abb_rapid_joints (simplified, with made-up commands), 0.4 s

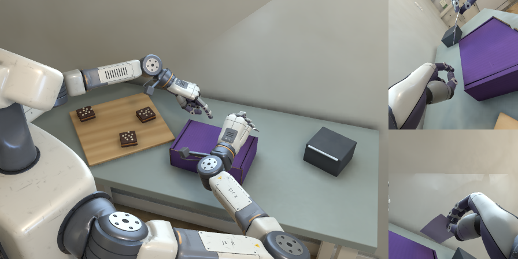R joints 59 39 -84 105 -40 -56 103, 665 -82 995, 85 18 -49, 48 10 87, 0, tips 15 39 123, 23 53 125, 7 52 125, -10 41 61, -21 40 55. L joints 69 31 -71 59 107 -50 -51, 705 133 895, 11 -19 -98, -46 86 -22, 0, tips 32 -78 95, 29 -110 121, 5 -40 64, -10 -38 59, -22 -38 54. Torso joints 686. Camera -180 -611 1835, 58 48 -66, 64 -77 -1
T_ROB_R: MoveAbsJ [59.1,39.3,-83.7,105.2,-40.2,-56.1,103.1], v10, fine, tool0;
T_ROB_R: g_MoveTo 0.0;
T_ROB_R: Set_thumb [15.2,39.0,123.2];
T_ROB_R: Set_index [23.5,52.7,124.7];
T_ROB_R: Set_middle [6.5,51.9,124.9];
T_ROB_R: Set_ring [-9.6,41.3,61.0];
T_ROB_R: Set_little [-21.4,40.5,55.1];
T_ROB_L: MoveAbsJ [68.8,31.3,-70.6,59.2,106.5,-50.1,-50.8], v10, fine, tool0;
T_ROB_L: g_MoveTo 0.0;
T_ROB_L: Set_thumb [32.2,-77.8,94.9];
T_ROB_L: Set_index [29.0,-109.7,121.2];
T_ROB_L: Set_middle [5.5,-39.9,63.7];
T_ROB_L: Set_ring [-10.1,-37.8,58.8];
T_ROB_L: Set_little [-22.2,-37.7,54.5];
Set_torso [685.9];

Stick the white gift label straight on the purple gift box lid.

T_ROB_R: MoveAbsJ [56.1,32.0,-86.6,105.8,-44.0,-59.9,101.4], v300, fine, tool0;
T_ROB_R: Set_thumb [15.2,40.9,122.6];
T_ROB_R: Set_index [23.2,52.5,124.3];
T_ROB_R: Set_middle [6.5,51.2,124.6];
T_ROB_R: Set_ring [-9.7,41.4,60.9];
T_ROB_R: Set_little [-21.2,40.4,55.0];
T_ROB_L: MoveAbsJ [75.0,38.7,-78.5,78.4,96.9,-52.5,-29.7], v200, fine, tool0;
T_ROB_L: Set_index [28.7,-109.4,121.6];
T_ROB_L: Set_middle [5.4,-39.9,63.6];
T_ROB_L: Set_ring [-10.1,-38.0,58.7];
T_ROB_L: Set_little [-21.8,-37.9,55.0];
